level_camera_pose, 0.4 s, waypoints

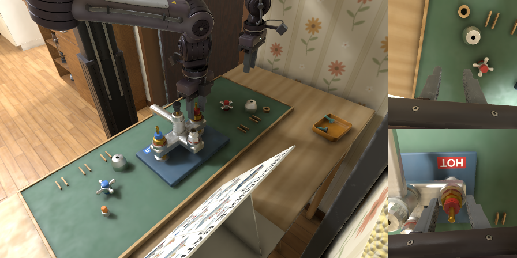R -8 468 614, 0 100 0, 65 0 76, 41. L 180 421 802, 0 100 0, -58 0 -82, 32. Base. Camera 580, -2 66 75, 100 4 0
R498617403500600500565500576041 L545605450500600500442500418032 B500500500

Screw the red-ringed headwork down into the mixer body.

R498617403500600500538500593041
